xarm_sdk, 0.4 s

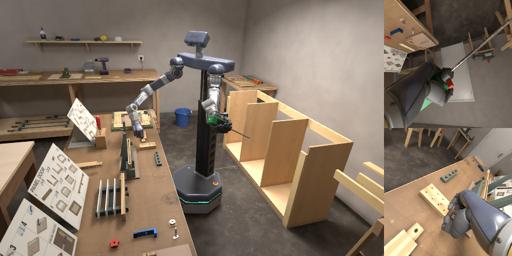R 543 -116 68, 0 0 -100, 25 97 0, 6, tips 18 32 106, 18 63 108, 6 44 74, -10 40 66, -21 39 60. L 572 700 457, 25 90 36, -50 -20 84, 0, tips 16 -36 120, 20 -50 122, 5 -43 120, -12 -44 119, -29 -56 108. Base. Camera 1454 1281 924, -66 -62 -42, -69 72 3
right.set_servo_cartesian([542.9, -115.8, 68.0, -179.9, -0.1, 165.5])
right.set_gripper_position(57)
right.move_thumb(17.5, 31.7, 106.2)
right.move_index(18.0, 62.7, 107.9)
right.move_middle(6.0, 43.6, 74.3)
right.move_ring(-10.0, 40.3, 66.2)
right.move_little(-21.3, 39.4, 59.7)
left.set_servo_cartesian([572.0, 700.5, 456.6, 66.6, 23.8, 154.8])
left.set_gripper_position(0)
left.move_thumb(16.2, -36.1, 119.6)
left.move_index(19.6, -50.3, 122.4)
left.move_middle(5.0, -42.7, 119.6)
left.move_ring(-11.8, -44.5, 119.2)
left.move_little(-29.4, -55.9, 108.4)
base.move(0.0, 0.0, 0.0)

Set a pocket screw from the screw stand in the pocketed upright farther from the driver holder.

right.set_servo_cartesian([547.3, -79.2, 66.5, -179.9, 0.2, 180.7])
right.set_gripper_position(60)
right.move_thumb(17.4, 31.5, 106.3)
right.move_index(17.9, 62.9, 107.9)
right.move_middle(6.0, 43.7, 74.1)
right.move_ring(-10.0, 40.4, 66.3)
right.move_little(-21.0, 39.3, 59.8)
left.set_servo_cartesian([571.9, 700.6, 457.1, 66.8, 23.9, 154.9])
left.move_thumb(15.4, -58.7, 110.7)
left.move_index(19.7, -35.1, 115.6)
left.move_middle(5.1, -43.1, 119.4)
left.move_ring(-11.6, -44.7, 119.9)
left.move_little(-27.7, -54.1, 108.1)
base.move(0.1, 0.0, 0.0)
